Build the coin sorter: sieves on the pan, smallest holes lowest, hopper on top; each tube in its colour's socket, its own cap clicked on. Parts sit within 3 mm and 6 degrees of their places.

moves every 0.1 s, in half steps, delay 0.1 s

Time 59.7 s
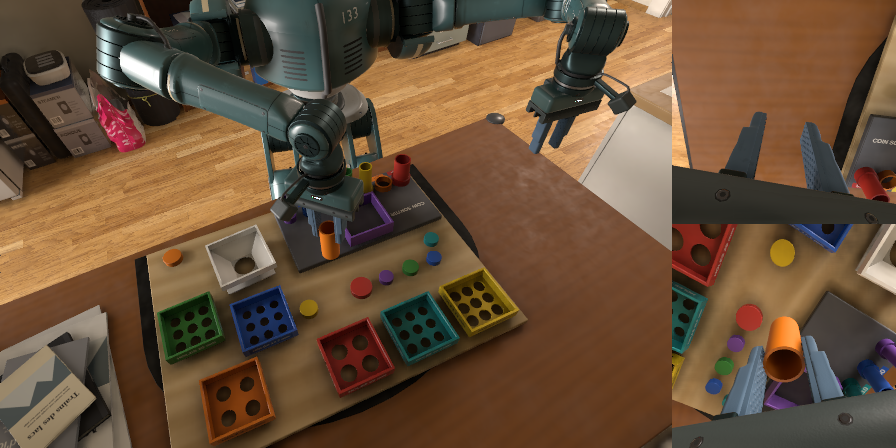C551 R491630354500600500408500540032e423561383 L593625394501600499405501469033e613585464

R550484605
R550484605500504498500
R550484605500504500500e541466522
R551484603500504500500e546466525
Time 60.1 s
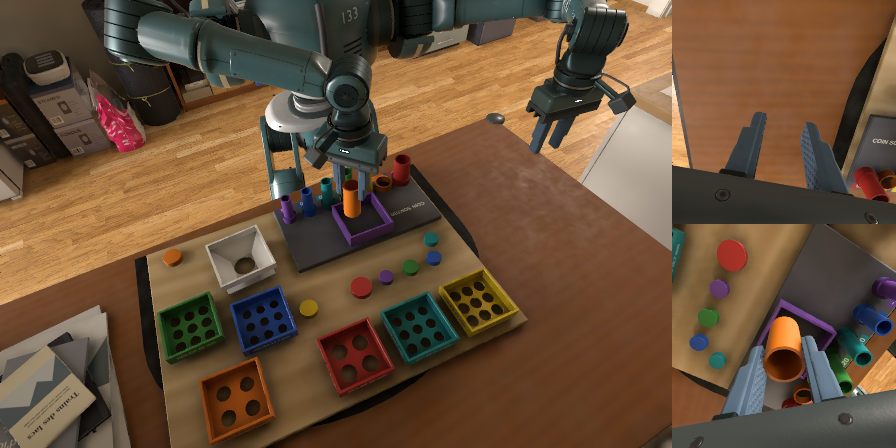C551 R501627376500600500410500543032e430554387 L593625394501600499405501469033e613585464

R550482605502504500500e552468526
R550484605e552472528
R549496602500504500500
R546518596
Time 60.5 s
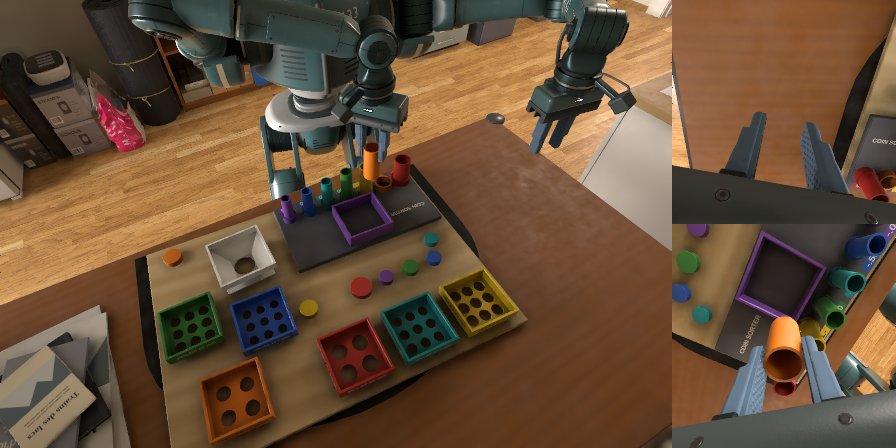C551 R511623397499600500411499545032e441548392 L593625394501600499405501469033e613585464

R536548573
R519582542
R506596513502502498500
R502586502e528530491
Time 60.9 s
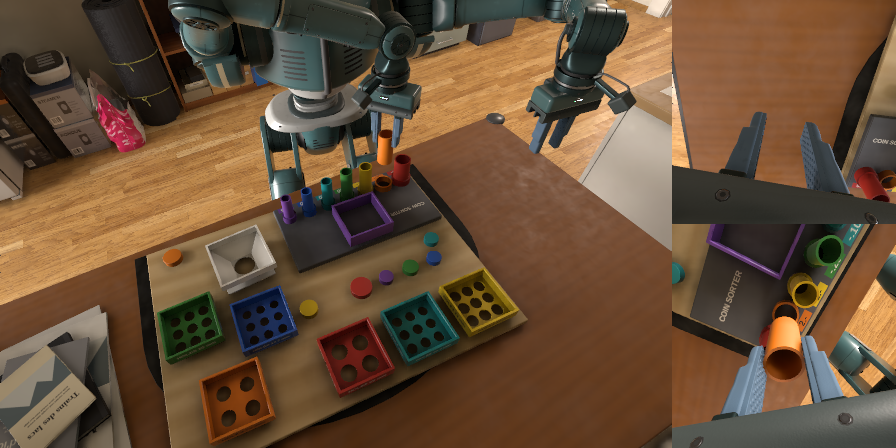C551 R517636410499600499411499546032e452553393 L593625394501600499405501469033e613585464

R500556500
R500524500
hold
hold
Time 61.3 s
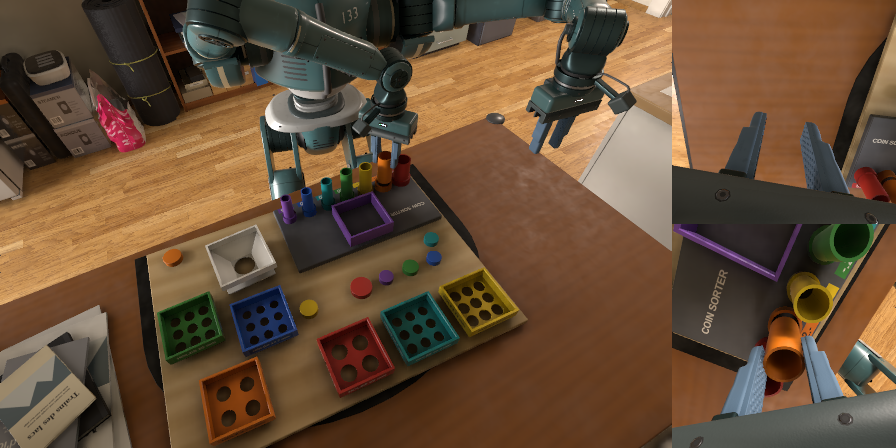C551 R517645410499600500412500547032e454555393 L593625394501600499405501469033e613585464

R498504500
R496508497
R498514498
R500520500
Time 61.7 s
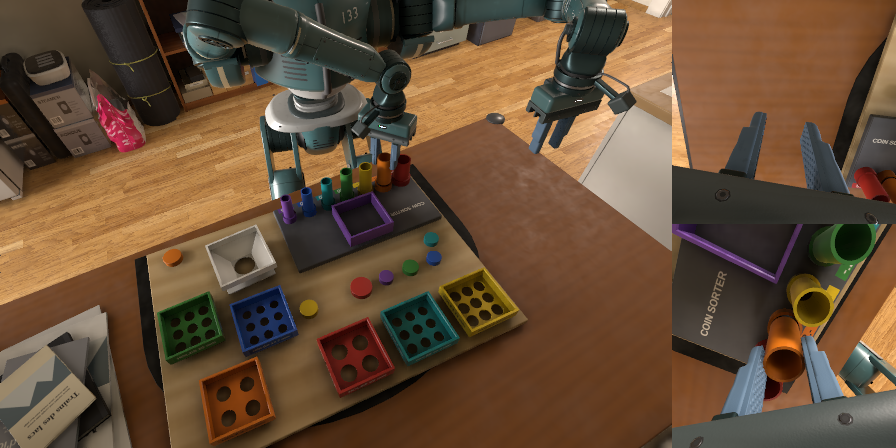C551 R517647410499600500412500547032e454556392 L593625394501600499405501469033e613585464

R500526502
R498534500
R498536500
R498528500
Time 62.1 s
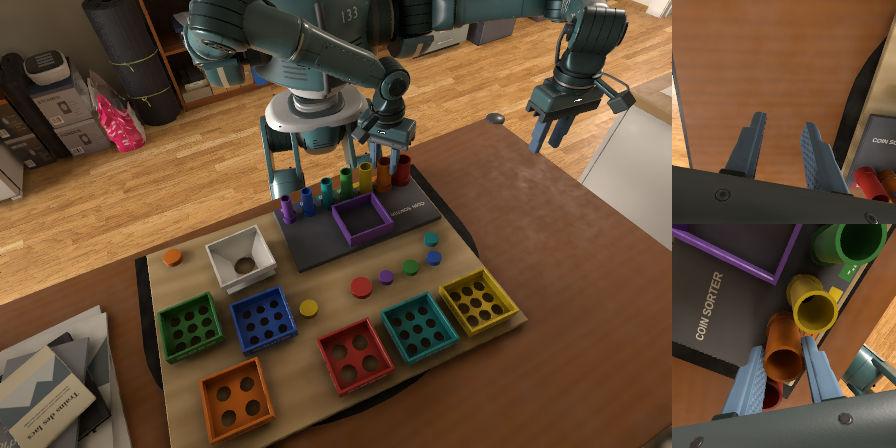C551 R517651410500600500412500547032e456557392 L593625394501600499405501469033e613585464

hold
hold
R500510500
R500506500
R500504500
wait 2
R500504500500500502510
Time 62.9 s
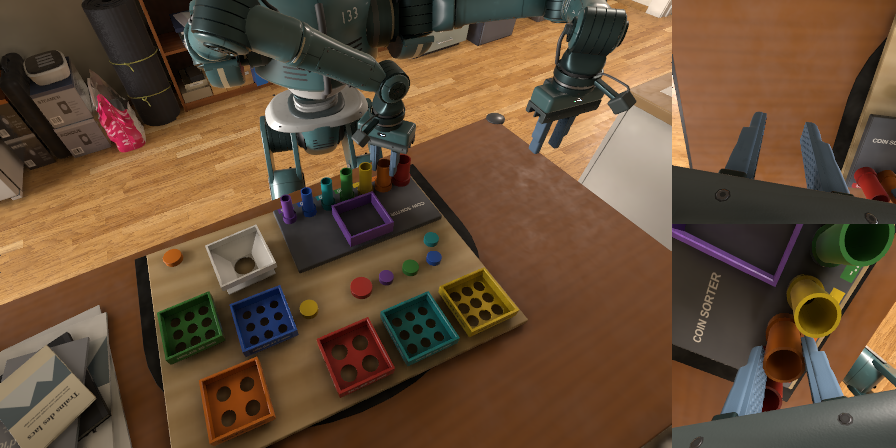C551 R517651410500600500412500547032e456558392 L593625394501600499405501469033e613585464

hold
hold
hold
R500488500
